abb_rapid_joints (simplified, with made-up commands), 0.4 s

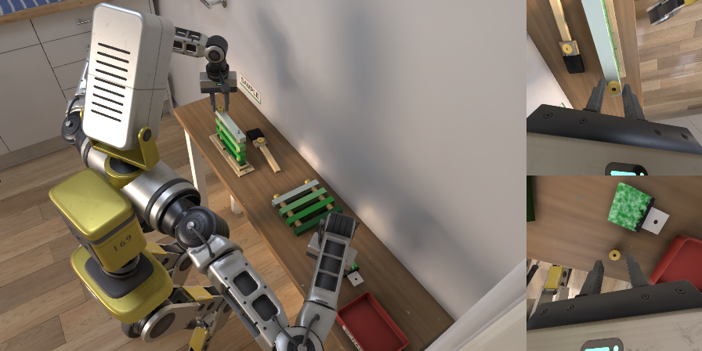R joints 116 105 -119 127 -97 91 10, 273 -417 49, 0 0 -100, 24 -97 0, 38. L joints 123 34 -119 97 116 -79 100, 455 159 166, 0 0 -100, -74 67 1, 30. Torso joints 335. Base. Camera -201 -595 973, 50 43 -76, 67 -74 2
T_ROB_R: MoveAbsJ [115.9,104.8,-118.5,126.9,-97.0,91.2,9.8], v10, fine, tool0;
T_ROB_R: g_MoveTo 38.1;
T_ROB_L: MoveAbsJ [123.4,34.0,-119.3,96.6,116.5,-79.2,100.5], v10, fine, tool0;
T_ROB_L: g_MoveTo 30.0;
Set_torso [335.1];
Set_base [0.0,0.0,0.0];

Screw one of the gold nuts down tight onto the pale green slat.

T_ROB_L: MoveAbsJ [128.6,31.4,-126.8,97.0,121.3,-74.3,152.1], v80, fine, tool0;
Set_base [-0.1,0.0,0.0];
